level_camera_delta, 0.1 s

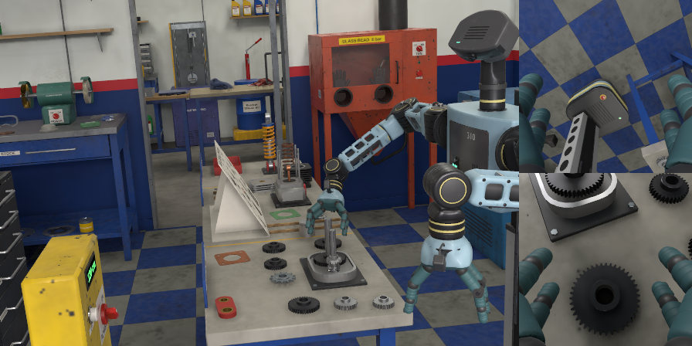R 166 656 1897, -24 64 -73, -95 0 31, 93, tips 19 -54 131, 19 55 131, -19 54 131, -19 -54 131. L 295 517 1036, 0 100 0, -91 0 42, 110, tips 19 63 131, 19 -63 131, -19 -63 131, -19 63 131. Base. Camera 1517, -2 24 97, 100 7 0

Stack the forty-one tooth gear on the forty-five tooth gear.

R501526501500500500499t500500499i500500500m500500500r500500500 L500500500500500500501t500501501i500499500m500500500r500501500 B500500500
